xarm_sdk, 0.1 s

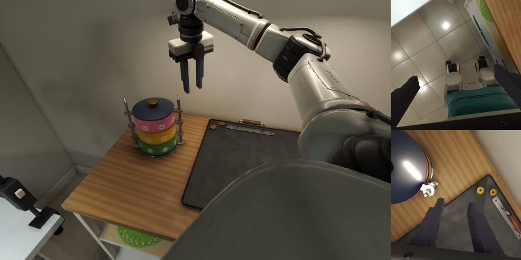R 497 -544 253, 8 -14 -99, -37 -93 10, 40. L 332 68 469, 0 0 -100, 0 -100 0, 128. Base. Head -53 39. Camera 122 -68 551, 47 -62 -63, -79 -61 0
right.set_servo_cartesian([497.2, -543.8, 253.2, 174.3, -7.3, -20.8])
right.set_gripper_position(264)
left.set_servo_cartesian([332.4, 68.3, 469.2, 179.9, 0.1, 0.0])
left.set_gripper_position(850)
base.move(0.0, 0.0, 0.0)
head.move(-52.6, 39.2)

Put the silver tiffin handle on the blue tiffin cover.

right.set_servo_cartesian([465.8, -578.4, 229.8, 172.1, -6.9, -12.8])
left.set_servo_cartesian([332.5, 68.3, 469.2, 180.0, 0.0, 0.0])
